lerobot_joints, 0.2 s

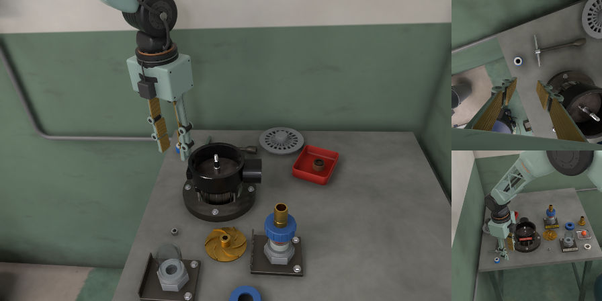R joints -46 65 71 0 44 -17, 706 691 870, 0 0 -100, 89 -46 0, 60. Torso joints 257. Camera 941 -37 1426, -11 78 -61, 99 9 -6
{"j1.pos": -45.5, "j2.pos": 65.2, "j3.pos": 71.0, "j4.pos": 0.2, "j5.pos": 43.8, "j6.pos": -17.4, "grip.pos": 34, "t1.pos": 256.8}

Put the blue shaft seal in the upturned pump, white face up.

{"j1.pos": -46.5, "j2.pos": 66.4, "j3.pos": 67.9, "j4.pos": 0.2, "j5.pos": 45.7, "j6.pos": -17.5, "grip.pos": 34, "t1.pos": 256.8}
